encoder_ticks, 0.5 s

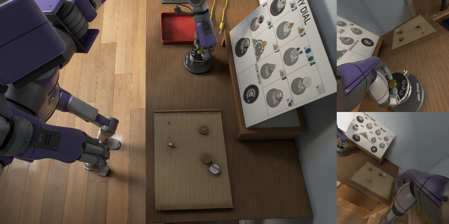R joints -22 114 116 134 114 -101 60, 311 -182 1202, 0 0 -100, 97 25 0, 96, tips 15 -12 123, 21 106 124, 4 106 125, -13 107 122. L joints 139 81 -115 96 116 -54 -43, 491 375 927, -1 1 -100, -68 73 1, 12, tips 18 -28 107, 18 -65 108, 6 -43 74, -10 -40 66. Torso joints 382. Base. Camera 531 -255 1732, -10 39 -92, 95 30 2
1797,3341,3371,3568,3342,899,2732,96,15,-12,123,21,106,124,4,106,125,-13,107,122,3627,2975,739,3135,3369,1430,1558,12,18,-28,107,18,-65,108,6,-43,74,-10,-40,66,382,0,0,2048

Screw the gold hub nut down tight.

1797,3341,3371,3568,3342,899,2732,96,15,-12,123,21,106,124,4,106,125,-13,107,122,3623,3036,760,3372,2802,1424,2492,12,18,-27,107,18,-65,108,6,-43,74,-10,-40,66,382,0,0,2048
